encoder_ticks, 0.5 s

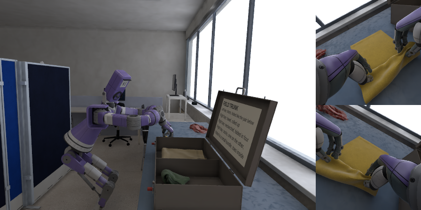R joints 125 38 -87 98 73 -69 61, 592 -73 64, -18 18 -97, 98 9 -16, 11, tips 15 34 124, 21 60 125, 4 60 125, -13 56 122. L joints 110 35 -66 97 63 -82 57, 591 68 64, -18 -18 -97, -98 9 17, 9, tips 15 -34 124, 21 -57 125, 4 -60 125, -13 -54 122. Torso joints 285. Base. Camera 475 -1727 543, 2 99 -12, 100 -2 3
3469,2486,1059,3158,2873,1260,2741,11,15,34,124,21,60,125,4,60,125,-13,56,122,3300,2443,1296,3155,2764,1114,2691,9,15,-34,124,21,-57,125,4,-60,125,-13,-54,122,285,0,0,2048

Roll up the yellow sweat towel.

3479,2488,1067,3166,2903,1233,2740,10,15,35,124,21,59,125,4,59,124,-13,55,122,3307,2446,1304,3165,2789,1087,2697,16,15,-31,124,21,-62,126,4,-62,125,-13,-62,122,285,0,0,2048
